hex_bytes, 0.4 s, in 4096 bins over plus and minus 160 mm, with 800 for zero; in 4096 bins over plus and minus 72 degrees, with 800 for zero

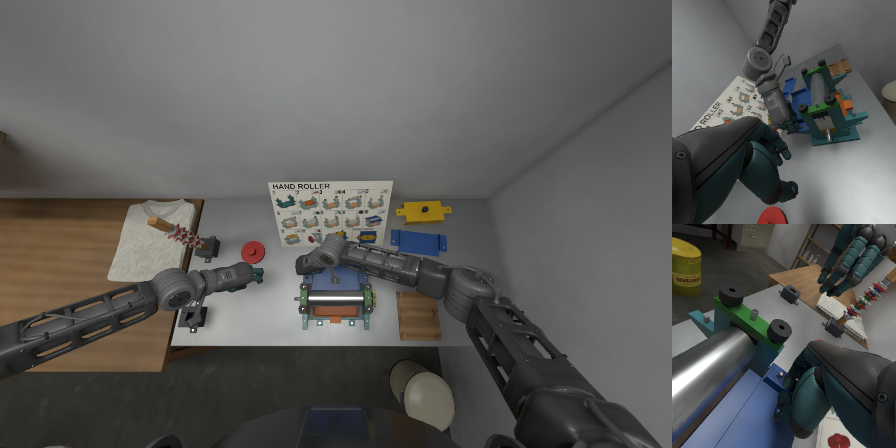R -87 838 133, 13 99 -3, -99 13 -9, 0, tips 18 37 106, 19 51 107, 7 45 63, -10 43 56. L -268 726 85, 1 100 0, -88 1 -47, 31, tips 16 -24 124, 24 -70 125, 6 -70 125, -10 -40 66. Base. Head 0 69. Camera 1722, 0 93 36, 100 0 0

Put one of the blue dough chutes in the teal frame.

7FD8007F5800800800F837E56CD89B7C090F8A38008008008007EA80A800800800800800800AD2800800800800800800800800800800800800800800800800800
